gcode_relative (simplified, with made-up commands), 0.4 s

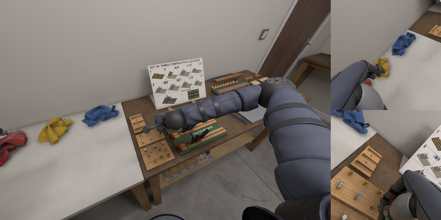R 514 -83 73, 7 2 -100, 98 19 7, 0, tips 15 36 125, 17 52 126, 6 44 70, -9 40 62, -21 39 56. L 372 371 306, 0 0 -100, -100 0 0, 96, tips 15 12 123, 21 -106 124, 4 -106 125, -13 -107 122, -28 -104 102. Base. Camera 131 -20 570, 71 -18 -68, -24 -97 0

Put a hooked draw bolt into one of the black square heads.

T1 G91 G1 X-22.0 Y-60.0 Z58.0 A3.1 B0.7 C0.4 S0.0
T1 M100 (index) 0.5 1.5 0.0
T1 M100 (ring) -0.9 0.9 -1.5
T1 M100 (little) 0.0 1.0 -0.6
